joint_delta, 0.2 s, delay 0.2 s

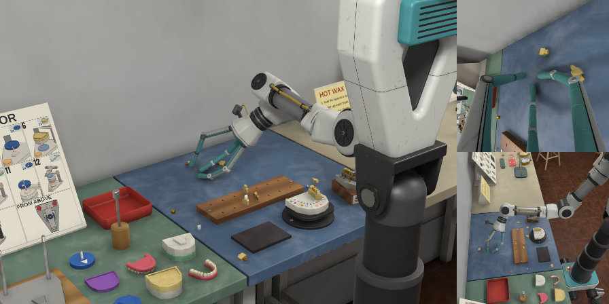R joints 29 -8 10 65 30 -70 115, 721 -58 16, 45 59 -67, -40 -53 -74, 28, tips 0 -22 199, 18 9 199, -16 9 199. Torso joints 514. Base. Camera -753 878 869, 74 -52 -42, -58 -82 -1

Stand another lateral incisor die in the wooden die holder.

R503497498512492487513505t500502500i503504501m497504501 B500500500
